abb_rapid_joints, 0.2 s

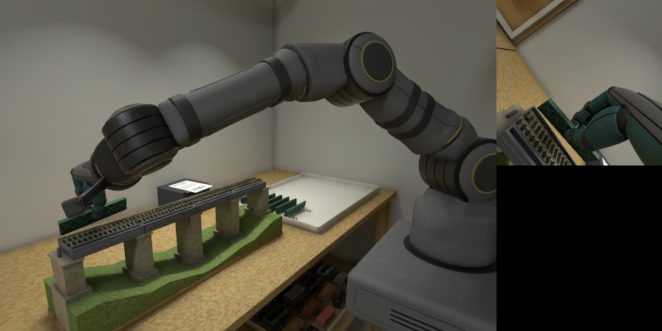R joints -50 47 20 65 -83 67 90, 483 442 1009, 42 -16 -89, 91 8 41, 0, tips 13 34 104, 17 46 105, 4 46 105. Torso joints 539. Base. Camera 6 622 1181, 64 -74 -23, -76 -65 -1
MoveAbsJ [-49.6,47.3,19.6,65.4,-82.9,66.6,90.1], vmax, fine, tool0;
g_MoveTo 0.1;
Set_thumb [13.2,33.5,104.2];
Set_index [17.4,46.2,105.3];
Set_middle [3.8,46.4,105.3];
Set_torso [538.7];
Set_base [0.0,0.0,0.0];

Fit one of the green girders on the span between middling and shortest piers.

MoveAbsJ [-49.7,47.8,19.4,65.4,-83.1,66.4,90.5], vmax, fine, tool0;
g_MoveTo 0.0;
Set_thumb [14.2,45.9,100.2];
Set_index [17.0,38.0,102.6];
Set_middle [3.2,43.0,104.1];
Set_base [-0.2,0.1,0.0];
